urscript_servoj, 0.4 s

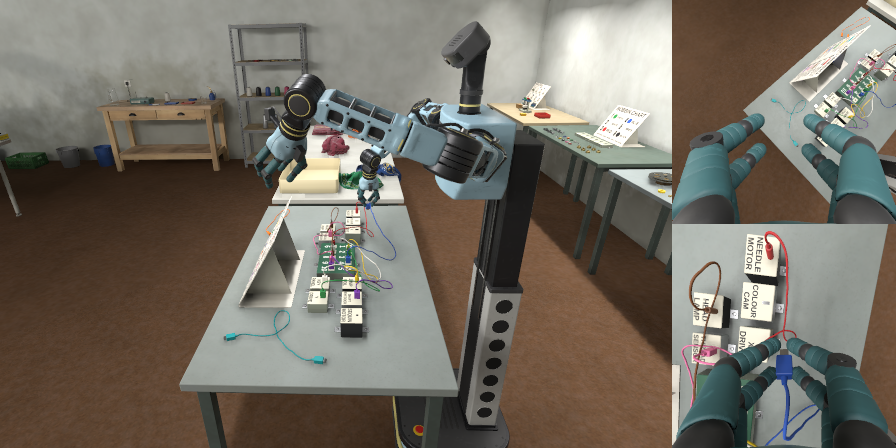R joints 63 90 -99 116 58 -66 -149, 334 -457 195, 3 -26 -97, -99 -12 0, 5, tips 19 -11 131, 19 10 131, -19 15 132, -19 -15 132. L joints 123 63 -102 72 -62 82 -124, 573 363 595, 39 -40 -83, -71 -71 0, 40, tips 19 28 131, 19 -28 131, -19 -28 131, -19 28 131. Torso joints 902. Base. Camera 392 1251 888, 5 -90 -43, -100 -4 -2
servoj([1.1037, 1.5729, -1.7233, 2.0305, 1.0048, -1.1442, -2.5984]) # right
rq_move(244) # right
set_thumb([0.019, -0.011, 0.131]) # right
set_index([0.019, 0.010, 0.131]) # right
set_middle([-0.019, 0.015, 0.132]) # right
set_ring([-0.019, -0.015, 0.132]) # right
servoj([2.1448, 1.0956, -1.7873, 1.2531, -1.0744, 1.4396, -2.1604]) # left
rq_move(165) # left
set_thumb([0.019, 0.028, 0.131]) # left
set_index([0.019, -0.028, 0.131]) # left
set_middle([-0.019, -0.028, 0.131]) # left
set_ring([-0.019, 0.028, 0.131]) # left
set_torso([0.902])
set_base([0.000, 0.000, 0.0000])

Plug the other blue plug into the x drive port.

servoj([1.0970, 1.5390, -1.7174, 2.0764, 0.9808, -1.1842, -2.5249]) # right
set_index([0.019, 0.011, 0.131]) # right
set_middle([-0.019, -0.023, 0.109]) # right
set_ring([-0.019, 0.021, 0.111]) # right
set_middle([-0.019, -0.027, 0.131]) # left
set_base([0.000, -0.018, -0.0005])
